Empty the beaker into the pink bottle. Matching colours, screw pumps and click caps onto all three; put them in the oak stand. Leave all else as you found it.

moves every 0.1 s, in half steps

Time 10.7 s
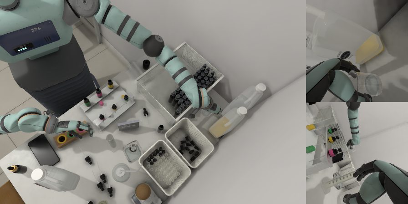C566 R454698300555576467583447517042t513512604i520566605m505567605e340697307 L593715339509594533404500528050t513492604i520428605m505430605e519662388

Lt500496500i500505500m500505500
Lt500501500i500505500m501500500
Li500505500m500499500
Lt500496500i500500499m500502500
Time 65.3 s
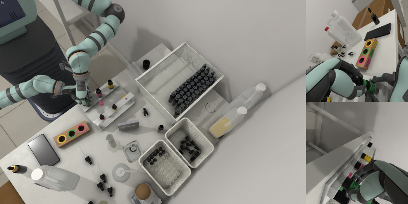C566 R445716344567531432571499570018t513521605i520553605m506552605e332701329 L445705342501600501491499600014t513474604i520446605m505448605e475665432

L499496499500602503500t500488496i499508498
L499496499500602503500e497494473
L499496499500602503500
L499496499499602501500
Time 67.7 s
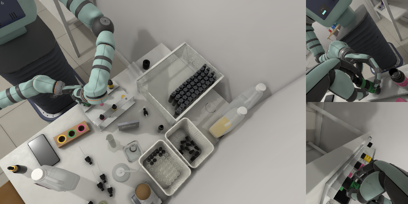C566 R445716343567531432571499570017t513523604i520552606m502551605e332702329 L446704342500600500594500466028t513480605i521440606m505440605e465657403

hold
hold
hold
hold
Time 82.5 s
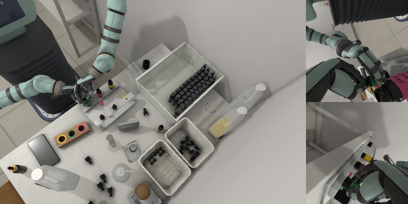C566 R445716343566531432572499569017t514523604i518553606m505551606e333702329 L445705343502561421600501504009t516470603i519450605m505447606e480625428

L493504499501464499500
L493504499501462499500t490480491i499511495m499516491
L494504500501462499500t492484493i499507497m499513493
L497502500501464499500t494483493i500504498
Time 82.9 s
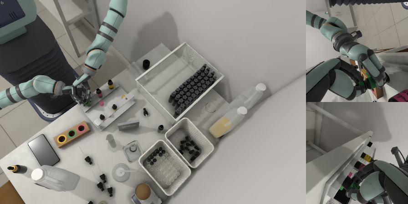C566 R446716343566531432572499570017t513522605i518552605m506551605e333701329 L444706343524562425595501531009t510473604i519454603m506448605e482644442

Rt499531487 L499498499499464499500t498481492i500503499
L499496499497476497500
Lt500477491i499504499m499514494
Lt500478492
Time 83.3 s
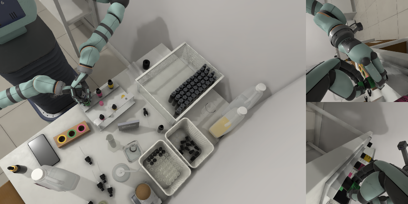C566 R446716343567531432571499570017t511522605i518551605m506551605e333701329 L445706343537562430588501547010t509473604i520454603m505448604e479659448

Lt501475490i499506498m499516493
Lt501474489i499507498m499517492
Rt500517495i500492497m499493497 Lt500486496i499504499m499509497
Rt499500500i500499500m500499500 Lt499500500i499500500m498500500
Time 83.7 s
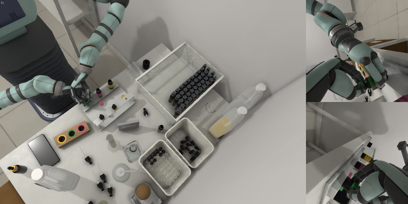C566 R446716343567531433571499570017t511521605i518551605m506551605e333701329 L445705343537561430588501547009t510473604i520454604m508449605e479659448

Rt500499500i500501500m500501500 Lt499501500i500498500m498498500
Rt500499500i499502500m500502500 Lt499501499i500497500m499498500
Rt500499500i499502500m500502500 Lt499501499i500497500m500498500
Rt500498500i500503500m500503500 Lt500502499i500497500m500497500
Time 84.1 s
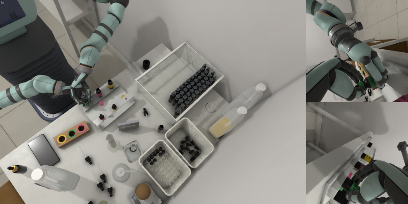C566 R446716344567531432571499570022t511518605i518553605m506553606e333701329 L445705343537561430588500547014t510475604i519451604m505446605e479659448

Rt501494499i501508500m500509499 Lt501508500i501491501m500491500
Ri501509500m500510499 Lt502507500i501490501m500493500
Rt501497500i501507500 Lt502505501i500491501
Rt501500500i501504500
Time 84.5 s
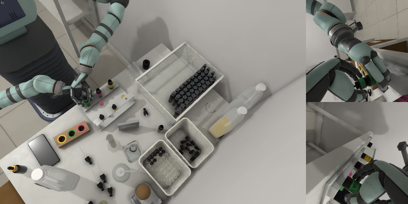C566 R446716344567531432571499570036t512513604i519562605m506563605e333701329 L445705343537561430588500547029t511482604i520442605m505439605e479659448

Lt501501500
Rm499500500 Lt501500500i500499500
hold
Rt500501500
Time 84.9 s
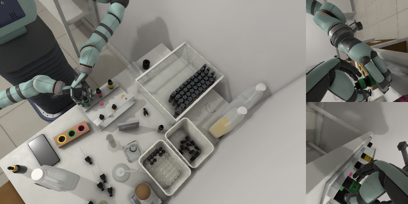C566 R446716344567531432571499570037t512514604i520564605m505564605e333701329 L445705343537561430588500547031t512483604i520439605m505439605e479659448

hold
R496496499
hold
hold
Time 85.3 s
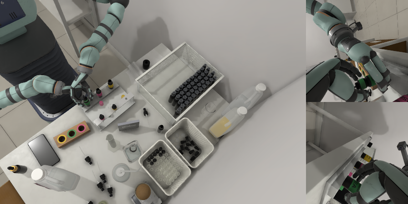C566 R445716343567531432571499570036t512515604i520564605m505564605e332701329 L445706343537561430588500547031t512483604i520439605m505439605e479659448

hold
hold
hold
R489494509t500498500i500502500m500503500 L493480507t501502500i500497500m500498500
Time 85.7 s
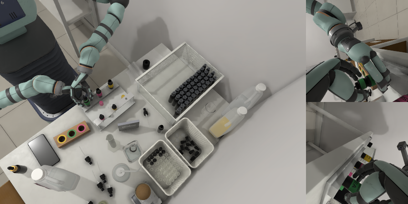C566 R445716343567531432571499570036t513515604i520564605m505564605e332701329 L445706343537561430588500547031t512483604i520439605m505439605e479659448

R483490519t500492500i500508500m500508500 L491464513501498501500t501505500i500495500m500496500
R478484534t500491500i500509500m500509500e493506507 L489452515502494504500m500496500
R480478549 L493448510503486508500t500503500
R505478563 L503458500505478515500
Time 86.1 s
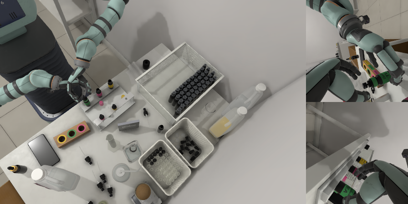C566 R441713350567531432571499570052t512507604i520572605m505572605e331703332 L444697346539564433585502552040t513487604i520435605m505435605e480655450

R532480572 L509472490507472519500
R539482570499500501500 L512478484508470521500
R536482562 L513480482508470521500
R524486546 L512480481507468519500
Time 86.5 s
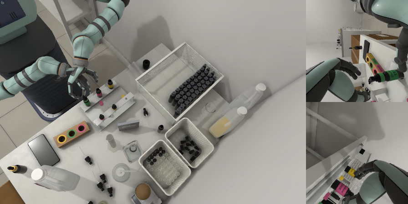C566 R448710364566531432572500570054t512506604i520573605m505573605e341705343 L446692344541572445573510567040t513487604i520434605m505434605e479656447

R513490530 L509480481507468519500
R504494514 L510482480507470519500
R500496503 L513484479505470521500
L513486479507468522500
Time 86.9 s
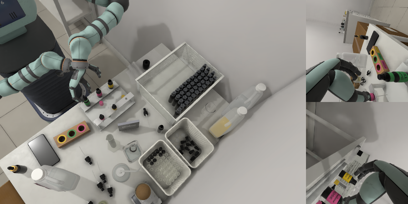C566 R451708369566531432572500570054t512506604i520573605m505573605e344705346 L450689339540583460550517585040t513487604i520434605m505434605e479658441

L515488481508468521500
R497496500499500499500 L515490481507470519500
L514492478507470519500
L516494477507468519500
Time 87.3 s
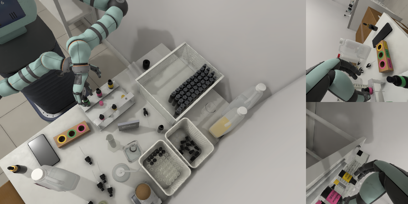C566 R451708369566531432572500570054t512506604i520573605m505573605e344705346 L453688336534590472529518594040t513487604i520434605m505434605e478658434

L516496477505468521500
L517498478507470519500
L520502478507470519500
L520504478507468519500
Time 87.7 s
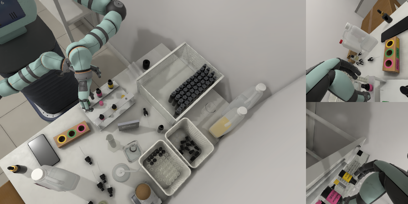C566 R451708369566531432572500570054t512506604i520573605m505573605e344705346 L458689330523596486500515599040t513487604i520434605m505434605e476658427

L520504478507468519500
L521506476507468519500
L523508475507468519500
L523510475508470518500
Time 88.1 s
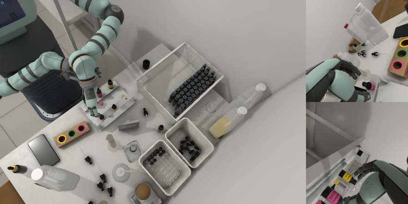C566 R451708369566531432572500570054t512506604i520573605m505573605e344705346 L463691325510599495474507596040t513487604i520434605m505434605e474658420

L522512479507470517500
L515516484505478512500
L507522493502488507500
L501514499
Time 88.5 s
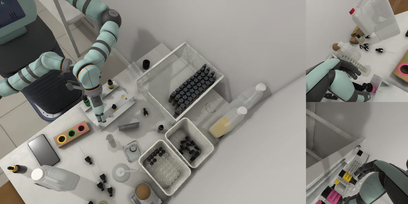C566 R451708369566531432572500570054t512506604i520573605m505573605e344705346 L466695322500600500458500591040t513487604i520434605m505434605e472659415

hold
hold
hold
hold
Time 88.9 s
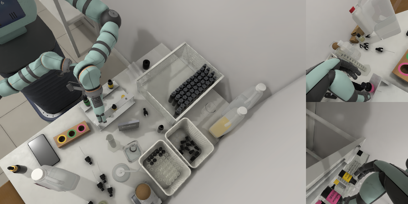C566 R451708369566531432572500570054t512506604i520573605m505573605e344705346 L466696322500600500458500591040t513487604i520434605m505434605e472660415

L499506501t500494500i500505500m500505500
L499516501
L497522500m500505500
L497526500t500496500i500504500m500505500
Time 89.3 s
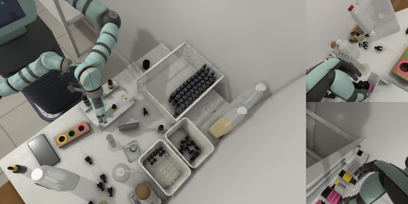C566 R451708369566531432572500570054t512506604i520573605m505573605e344705346 L466700322500600500458500591030t513482604i520439605m505439605e471661416

L499526501t500496500i500504500m500505500
L499520501t500496500i500504500m500505500
Lt500496500i500504500m500505500
L499500501t500496500i500504500m500505500
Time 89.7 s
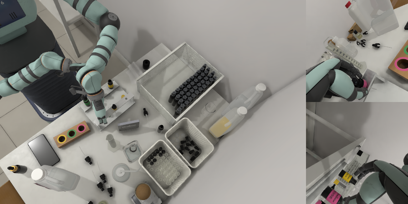C566 R451708369566531432572500570054t512506604i520573605m505573605e344705346 L466704322500600500458500591022t513478605i520443605m505444605e470664416

Lt500496500i500504500m500505500
Lt499498500i500504500m500503500
Lt499501500i500504500m500499500
Li500505500
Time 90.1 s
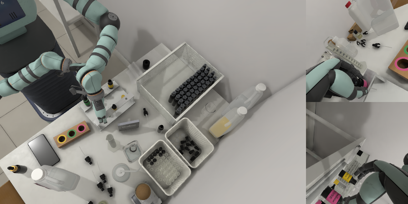C566 R451708369566531432572500570054t512506604i520573605m505573605e344705346 L466704322500600500458500591017t513477605i520448605m505447606e470664416

Lt500494499i500500499m500503499
Lt501489497i500501499m500506498
L497494500t502491498i500499499m500504499
L497482500i499502500
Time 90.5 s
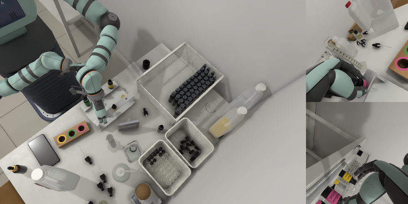C566 R451708369566531432572500570054t512506604i520573605m505573605e344705346 L467705322500600500458500591015t513475604i520448605m506448605e470664416

L497464500t501493498i499503499m500505498
L497442500t500492498i499504499
L497426500
L496418502
